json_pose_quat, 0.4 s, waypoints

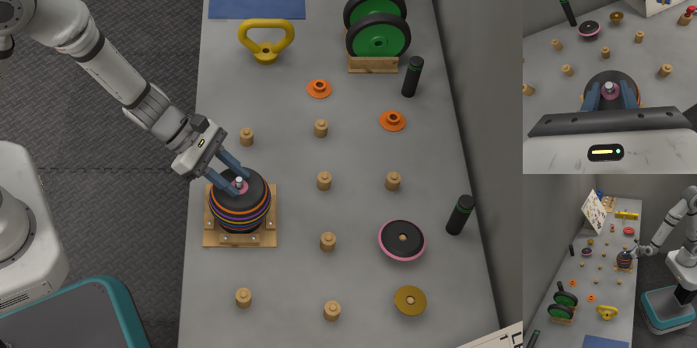R 517 -130 985, 51 -62 -59, -78 -63 -1, 34. Camera 256 -772 2041, 24 50 -83, 90 -43 0
{"arm": {"position": [0.517, -0.130, 0.985], "rotation": [0.192, 0.804, -0.388, 0.408], "gripper": 0.034}}

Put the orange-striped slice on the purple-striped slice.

{"arm": {"position": [0.517, -0.130, 0.982], "rotation": [0.193, 0.804, -0.387, 0.409], "gripper": 0.000}}
